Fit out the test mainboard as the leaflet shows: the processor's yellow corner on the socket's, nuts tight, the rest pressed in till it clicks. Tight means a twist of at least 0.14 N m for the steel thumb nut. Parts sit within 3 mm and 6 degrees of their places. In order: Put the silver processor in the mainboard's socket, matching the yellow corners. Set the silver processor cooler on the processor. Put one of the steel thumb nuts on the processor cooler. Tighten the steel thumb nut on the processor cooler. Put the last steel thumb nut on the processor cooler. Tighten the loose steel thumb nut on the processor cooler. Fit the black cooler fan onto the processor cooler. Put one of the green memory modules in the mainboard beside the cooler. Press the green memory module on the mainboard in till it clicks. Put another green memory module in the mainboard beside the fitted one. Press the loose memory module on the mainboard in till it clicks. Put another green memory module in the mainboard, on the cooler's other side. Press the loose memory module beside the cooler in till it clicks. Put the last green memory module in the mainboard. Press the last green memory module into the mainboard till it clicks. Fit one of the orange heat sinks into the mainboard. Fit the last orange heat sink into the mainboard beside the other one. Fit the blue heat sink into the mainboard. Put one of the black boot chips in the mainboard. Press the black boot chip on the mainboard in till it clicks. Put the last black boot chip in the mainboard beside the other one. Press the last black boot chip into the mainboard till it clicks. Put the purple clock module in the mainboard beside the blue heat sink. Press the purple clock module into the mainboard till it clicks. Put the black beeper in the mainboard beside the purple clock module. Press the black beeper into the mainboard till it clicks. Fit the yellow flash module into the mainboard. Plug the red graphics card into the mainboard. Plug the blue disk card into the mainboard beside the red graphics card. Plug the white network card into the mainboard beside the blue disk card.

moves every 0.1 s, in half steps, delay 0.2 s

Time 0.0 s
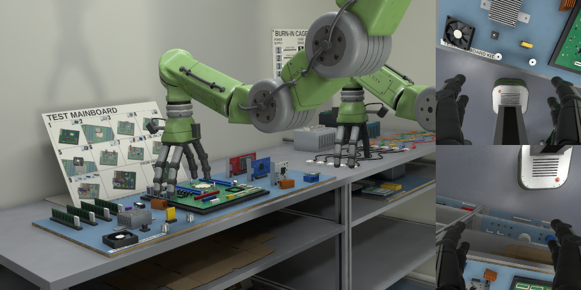C509 R588568587500600500449500414126t518426647i518574647m482574647r482426647e620530521 L479568540500600500550500586126t518574647i518426647m482426647r482574647e530521484

R501498498 L501498498
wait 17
L500498494t500499500i500501500m500501500r500499500
R500498503502492501500t500506500i500494500m500494500r500506500 L495498485500496500500t500494500i500506500m500506500r500494500
R499496510502484501500t500512500i500489500m500489500r500511500 L487498473500488500500t500488500i500512500m500512500r500488500
R499492520502468504500t500511500i500489500m500489500r500511500e493486515 L474496448498478499500t500489500i500512500m500512500r500488500e497504492
R497488531502454504500t500509499i500490499m500490499r500510499e490478521 L461494426500468497500t500491500i500511500m500511500r500489500e491504486
R494486543502440507500t500506500i500489500m500489500r500511500 L454492404500460497500t500494500i500511500m500511500r500489500
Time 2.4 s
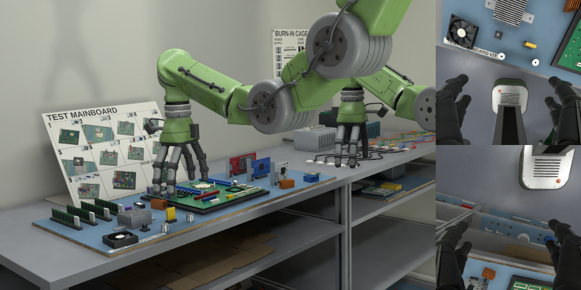C509 R588568588500600500454500411119t518432647i518567647m482567647r482433647e620530522 L478568537500600500547500588119t518568647i518433647m482433647r482567647e530522482

R495484551503430508500t500505500i500489500m500489500r500511500 L453492387500454497500t500495500i500511500m500511500r500489500
R497482556502424510500t500505500i500488500m500488500r500512500 L456492380498452496500t500495500i500511500m500511500r500489500
R500480558502422510500t500507500i500489498m500489498r500511498 L463492378500450494500t500493500i500511497m500511497r500489497
R501482559499424510500t500508500i500489495m500489495r500510495 L472492377500450494500t500492499i500510494m500510494r500490494
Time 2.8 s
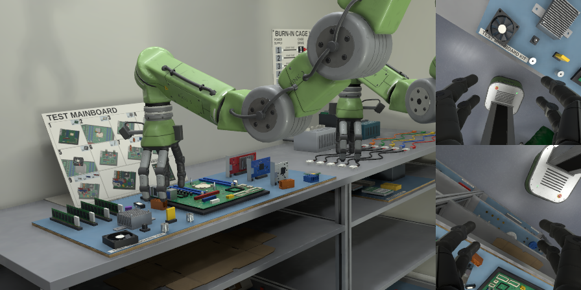C509 R586566596495600500493499400095t518443647i518554647m482554647r482446647e617526528 L469567519502600500522500598094t518557647i518447647m482447647r482553647e527524473

R504482556498426509500t500508500i500495497m500495497r500505497 L477490374498448496500t500491500i500505497m500505497r500495497
R503484548499436507500t500508498i500497497m500497497r500503497 L483490374498448496500t500491497i500502497m500502497r500498497
R503488537500448506500t500507496i500500499m500500499r500501500 L491492373500446494500t500496498i500502499m500502499r500498499
R503490527500464503500t500505500i500488496m500488496r500513496 L498492371500446494500t500495501i500513497m500513497r500487497
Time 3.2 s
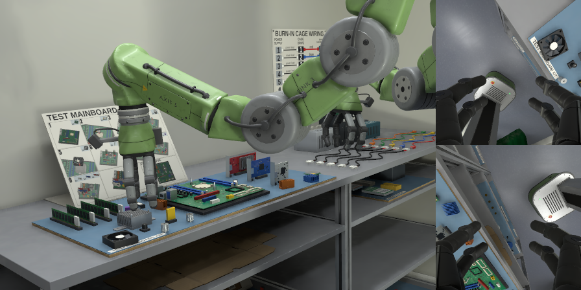C509 R586562609490599494546499411073t518452647i518541643m482541643r482459643e614520541 L463565494505600502485499599073t518548646i518459642m482459642r482541642e526526461

R504492517500476503500t500502498i500500499m500500499r500500499 L507490371501446496500t500499498i500500499m500500499r500500499
R502494510502486501500t500507498i500493499m500493499r500507499 L514490371501444496500t500494499i500505499m500505499r500495499
R502498504500492500500t500515496i500486498m500486498r500513498 L521492372501442496500t500487497i500511498m500511498r500489498
Rt500500499i500501500m500501500r500499500 L530492375501442496500t500500498i500496501m500496501r500504501
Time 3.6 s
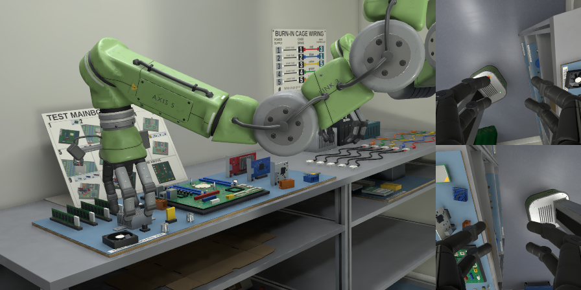C509 R586560615489599489569500428059t518459645i518534640m482534640r482466641e612515549 L462563468507600506449499586059t518541646i518466641m482466641r482534641e529525449

Rt500494499i500509501m500509501r500491501 L537492381501442496500i500492501m500492501r500508501
Rr500488501 L541490392501446496500t500507498
L542492404503450497500
Ri500502500m500502500 L536494428503462497500
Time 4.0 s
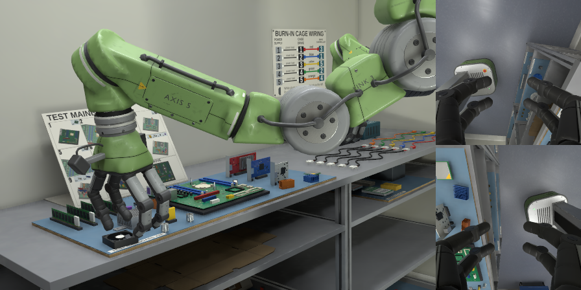C509 R586560616490599489572500431054t518463642i518533641m482533641r482467641e612514550 L467562443506599511418499558057t518538642i518465641m482465641r482535641e537523440

L528496450500472497500
L518498470500484497500
L509498484500492500500
L504500493
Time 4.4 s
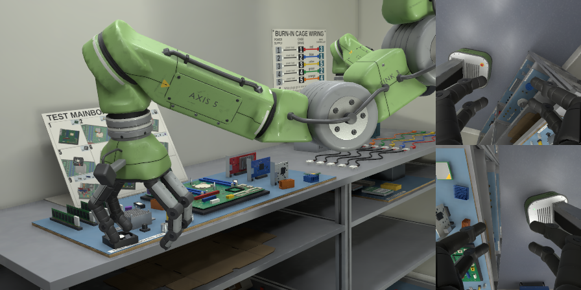C509 R586560616490599489572500431064t518460641i518540641m482540641r482460641e612514550 L474560427504599514405499532064t518540641i518460641m482460641r482540641e543521435

hold
L503500500
L503498500
hold
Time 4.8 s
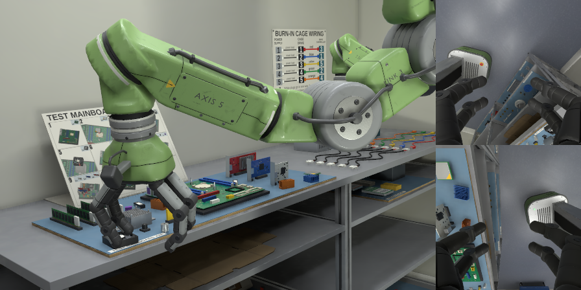C509 R586560616490599489572500431064t518460641i518540641m482540641r482460641e612514550 L475560425504599515404499528064t518540641i518460641m482460641r482540641e544521435

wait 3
R503498500 L503498497
hold
Re501492496
hold
hold
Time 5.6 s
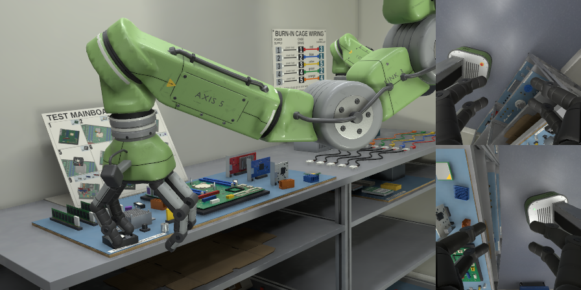C509 R586560616490599489572500431064t518460641i518540641m482540641r482460641e612514550 L475560425504599514404499529064t518540641i518460641m482460641r482540641e544521435

R503504497 L503504500
R503514497e501516498 L503514500e500512500
R501526498e500528500 L501526498e500522500
R500528500e500530500 L501528498e497526500
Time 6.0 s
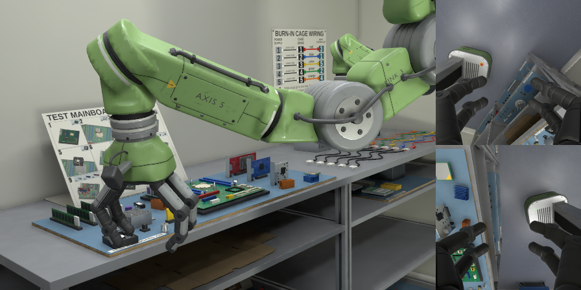C509 R586561616490599489572500431064t518460641i518540641m482540641r482460641e612514550 L476561425504599514404499529064t518540641i518460641m482460641r482540641e544521435

R500516500e500518500 L501516498e497518500
hold
L503498500
hold
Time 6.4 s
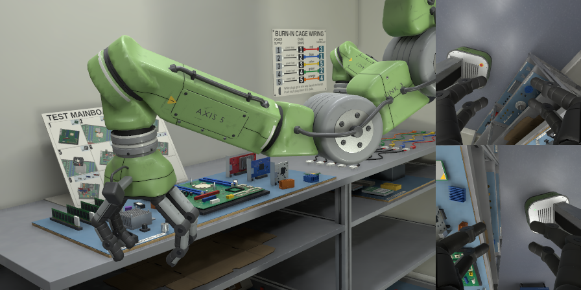C509 R586565616490599489572500431064t518460641i518540641m482540641r482460641e612519550 L475565425504599514404500529064t518540641i518460641m482460641r482540641e544526435

hold
hold
B504499498
B511496493
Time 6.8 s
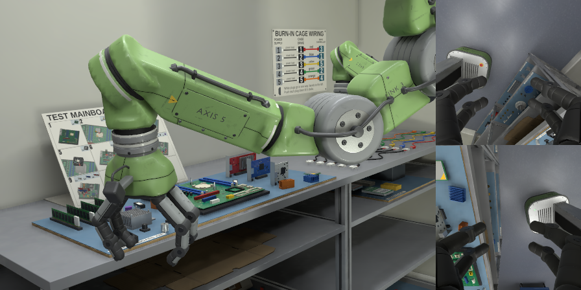C509 R586565616490599489572500431064t518460641i518540641m482540641r482460641e612519550 L476565425504599514404499529064t518540641i518460641m482460641r482540641e544526435

B521493487
R499502504500500500500 B531490481
B540488476
B547485471
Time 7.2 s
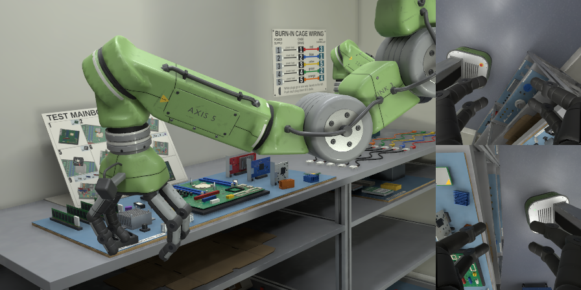C509 R587564620489599490570500429064t518460641i518540641m482540641r482460641e610519553 L471565432504599515405499531064t518540641i518460641m482460641r482540641e541526439

B552483468
B556481466
B557481465
B556481465
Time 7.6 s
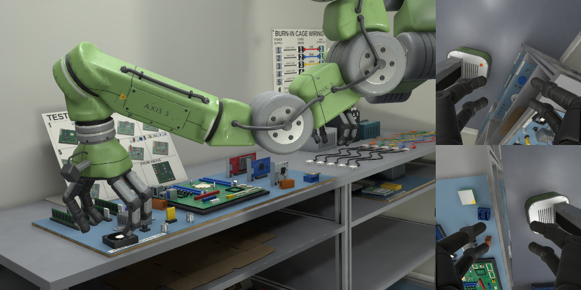C509 R584565638489599491564500423064t518460641i518540641m482540641r482460641e604519567 L453565460505599514408499539064t518540641i518460641m482460641r482540641e525526460

B554482466
B551483468
B545485472
B538488477
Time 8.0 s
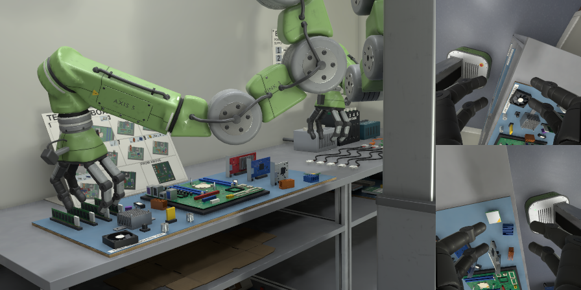C509 R585565658488599492556500417064t518460641i518540641m482540641r482460641e597519586 L437565495507599513412500548064t518540641i518460641m482460641r482540641e509526487

B529491482
B520494487
B510497493
hold
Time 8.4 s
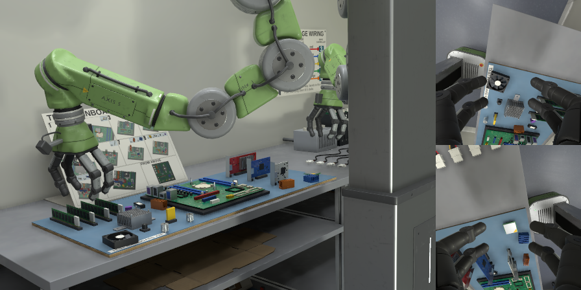C509 R587566672487599492551500414064t518460641i518540641m482540641r482460641e594519599 L429565518508599513415500553064t518540641i518460641m482460641r482540641e499526507

hold
hold
hold
hold
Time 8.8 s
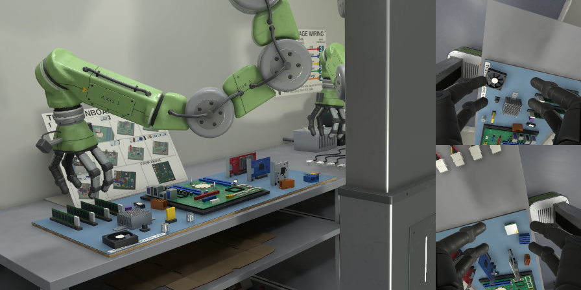C509 R588565672487599493550500413064t518460641i518540641m482540641r482460641e594519601 L428565519507599513416499554064t518540641i518460641m482460641r482540641e497526510

hold
hold
hold
hold
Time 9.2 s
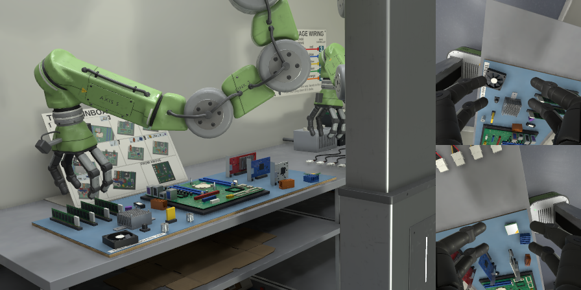C509 R587565672487599492550500413064t518460641i518540641m482540641r482460641e594519601 L428565520508599513416500554064t518540641i518460641m482460641r482540641e497526510

E504501
E523508
R500500500 E549517
E570524
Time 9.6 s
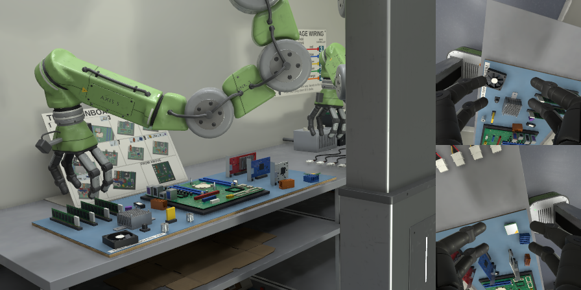C509 R587565672487599493550500413064t518460641i518540641m482540641r482460641e594519601 L428565519508599513416499554064t518540641i518460641m482460641r482540641e497526510

E571525
E551518
hold
hold
